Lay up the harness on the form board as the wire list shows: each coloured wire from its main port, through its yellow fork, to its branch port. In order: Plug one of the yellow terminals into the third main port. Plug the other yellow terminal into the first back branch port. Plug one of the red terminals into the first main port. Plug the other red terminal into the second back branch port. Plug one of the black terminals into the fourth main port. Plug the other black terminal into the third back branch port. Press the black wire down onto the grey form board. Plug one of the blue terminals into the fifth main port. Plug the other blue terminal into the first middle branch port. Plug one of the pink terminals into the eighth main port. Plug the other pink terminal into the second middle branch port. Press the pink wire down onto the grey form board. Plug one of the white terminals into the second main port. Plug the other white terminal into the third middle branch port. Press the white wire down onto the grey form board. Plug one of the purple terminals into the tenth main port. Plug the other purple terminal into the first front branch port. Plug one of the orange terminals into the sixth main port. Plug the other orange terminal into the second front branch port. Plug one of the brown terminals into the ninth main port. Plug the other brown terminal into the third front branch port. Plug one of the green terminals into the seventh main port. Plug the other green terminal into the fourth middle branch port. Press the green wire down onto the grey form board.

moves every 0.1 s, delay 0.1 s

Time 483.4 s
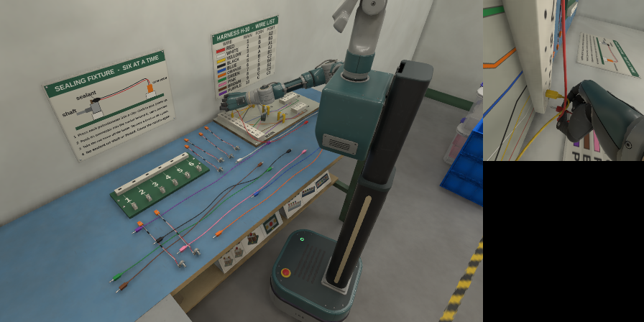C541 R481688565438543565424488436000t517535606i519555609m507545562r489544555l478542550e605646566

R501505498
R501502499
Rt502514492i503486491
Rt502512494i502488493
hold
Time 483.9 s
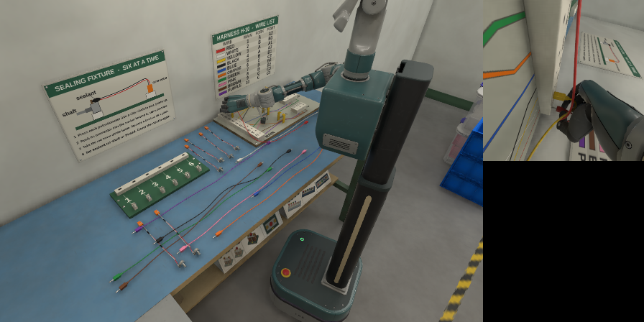C541 R481689565438543565424488436000t517535606i519555609m507545562r489544555l478542550e606647565

Ri502488492
R501502499t502513493i500487491
R501505499500499499500
R501507499
R501509499t503515492i503485490
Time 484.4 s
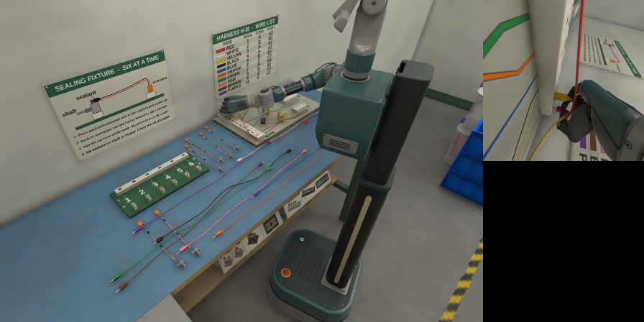C541 R481690565437543565425488435000t516535606i519555609m507545562r489544555l478542550e605647565

R501509499t504518490i504482488
R501511499t504520488i504480486
Rt505522486i505479483
R501508500t506524484i506477481
hold
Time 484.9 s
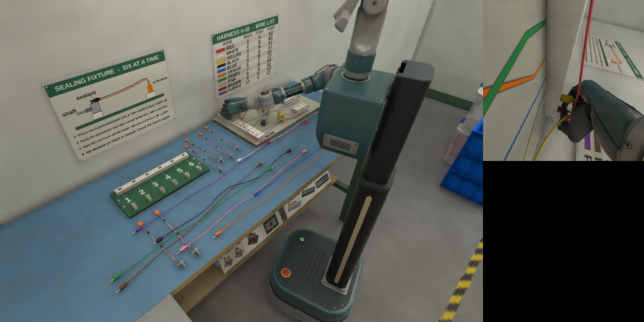C541 R481692565437543565425488435000t514536606i518556610m507545562r489544555l478542550e606649564

hold
R501502500t506522485i505478482m500499501r500499501l500500501
R501500500t505514492i503486489m500499504r500498504
Rt503502498i500500496m500498508r500498507l501498505
R502499499t503495501i499507498m500500506l501498508
R505494495t503494502i499508499m500500506
R509488490t502493502i499507500m499500505r500500502l500499504
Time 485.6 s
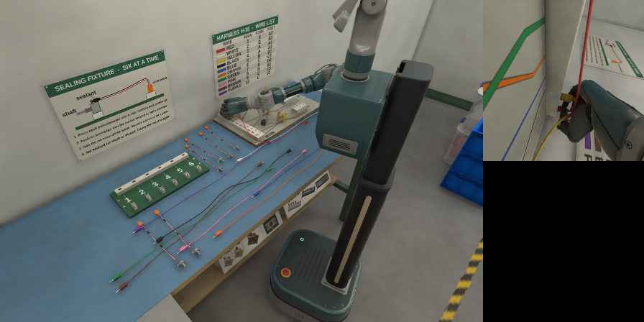C541 R482692565438544565425488435003t517534606i518560607m507544569r490541562l479540557e606648565

R511484487t501496500i500502500r500500502
R511484488t500500499
R507489492m500500501r500500502
hold
Rr500499501
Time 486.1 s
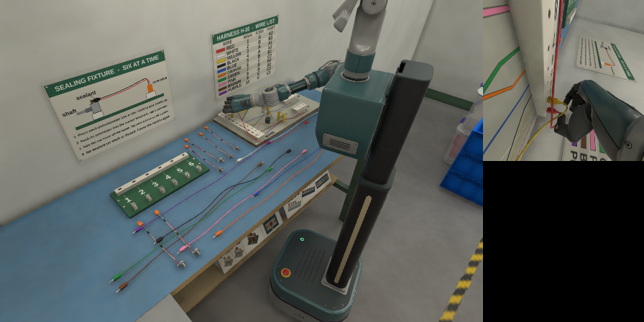C541 R486686561438544565425488435009t518530606i518564608m506543574r490541565l478539559e610644566

hold
R500499498r500499501
hold
hold
R500499498
hold
hold
R500499499
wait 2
R502484497
R503467496500501500500t500499500
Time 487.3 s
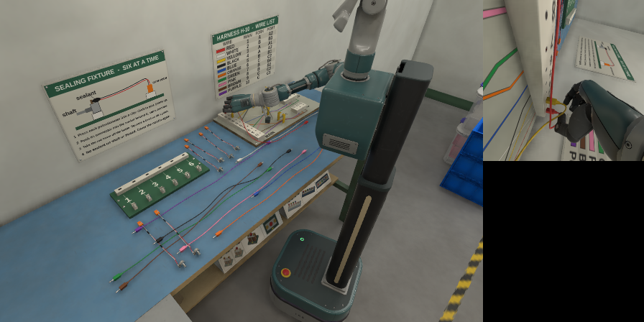C541 R486686561438544565425488435008t518531606i518564607m506543574r490540566l478539559e609643566

R509451494497505500500
R515449492493511498500
R522462491489517497500
R525481491486521496500
R527495492485524495500e496498501
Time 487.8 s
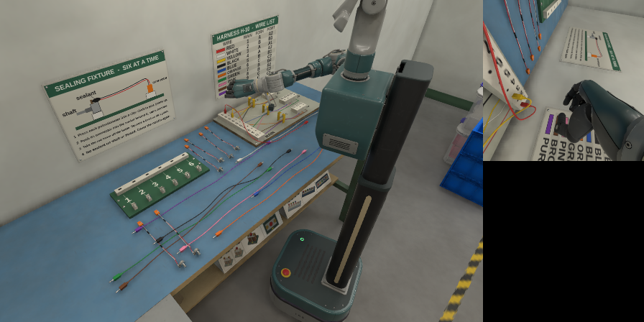C541 R493666558450552569414484451009t518530606i518564607m506543574r490540566l478539559e612634569

R526500492484525495500
R526501492484525495500
R527502493484525495500
R527501493484525495500
R527501493484525495500
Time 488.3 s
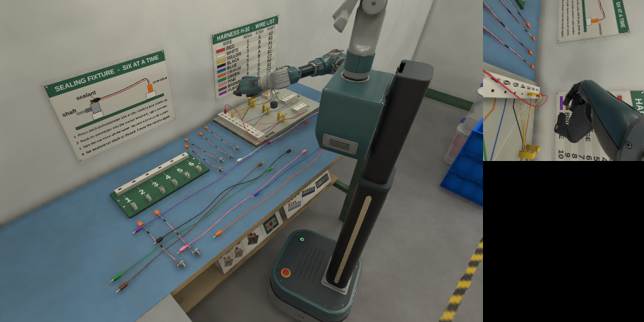C541 R508667554485574565401484495009t518530606i518564607m506543574r490540566l478539559e607635569

R526501493485525495500
R526502492485525494500
R526502492484525494500e490500500
R525501493485524495500
R516500496490516497500
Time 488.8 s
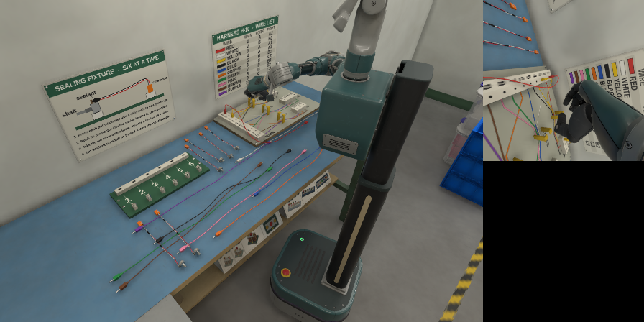C541 R523668549515589543408497540009t518530606i518564607m506543574r490540566l478539559e602636569

hold
hold
R500500499
hold
B497499496
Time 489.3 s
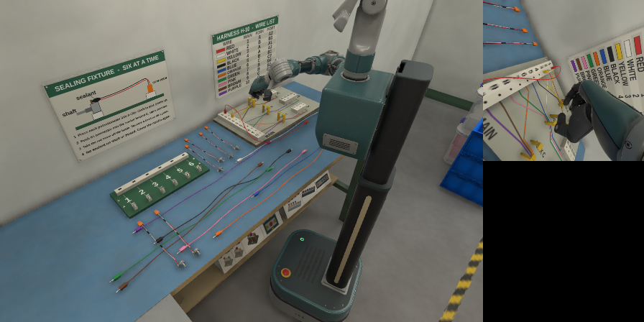C541 R526669549521591535412501548009t518530606i518564607m506543574r490540566l478539559e602636569

B490498483
B480496464
B471496447
B465495436
B462495432
